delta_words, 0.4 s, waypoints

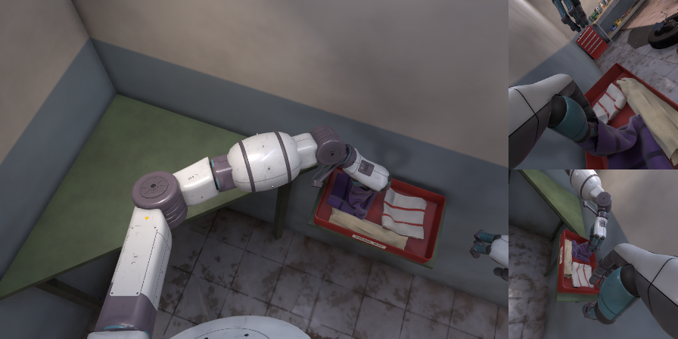R 561 1042 249, 7 99 15, -64 -8 76, 40, tips 21 28 153, 30 88 155, 6 89 154. L 343 1180 502, 30 95 13, -88 22 41, 0, tips 21 -46 154, 25 -65 155, 6 -61 154. Base. Camera 1286, 0 90 43, 100 0 0

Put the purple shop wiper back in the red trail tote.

R open 1t500500500i500500500m500500500 L left 39 down 26 away 17 tipaway 2 ccw 1 tipleft 5t503470488i504521491m501508495 B500500500
